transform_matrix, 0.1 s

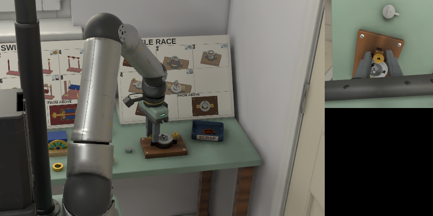R 289 453 55, 0 0 -100, -32 95 0, 28. Camera -41 -990 995, 21 85 -49, 98 -22 4
matrix: -0.948 -0.317 0.004 0.289 -0.317 0.948 0.000 0.453 -0.004 -0.002 -1.000 0.055; gripper: 0.028

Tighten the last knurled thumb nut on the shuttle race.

matrix: -0.680 -0.733 -0.001 0.289 -0.733 0.680 -0.001 0.453 0.001 0.000 -1.000 0.056
